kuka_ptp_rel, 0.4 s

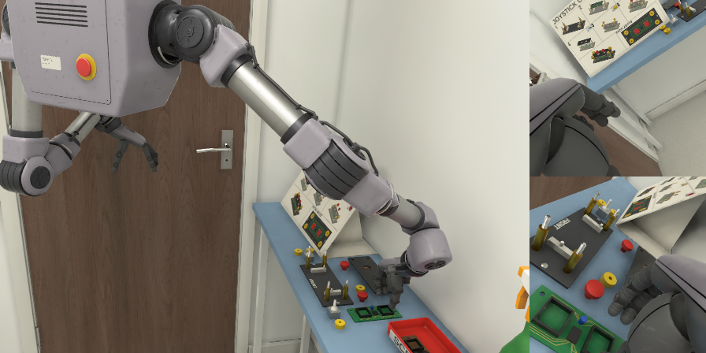R joints -13 55 58 111 -53 -93, 282 -609 846, 3 1 -100, 80 60 3, 38, tips 15 20 125, 23 73 126, 5 73 125, -11 40 66, -27 38 59. L joints -17 -2 139 25 -94 -39, 320 190 1019, 0 0 -100, -70 72 0, 96, tips 15 12 123, 26 -105 124, 5 -106 125, -16 -106 122, -40 -102 103. Torso joints 615. Base. Camera -721 -684 1484, 87 37 -34, 41 -91 6

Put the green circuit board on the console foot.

R: PTP_REL {A1 0.79, A2 -0.54, A3 -0.96, A4 -0.50, A5 -0.42, A6 -0.48}
R: GRIP(37.5)
L: PTP_REL {A1 0.07, A2 0.07, A3 -0.02, A4 0.04, A5 -0.01, A6 0.05}
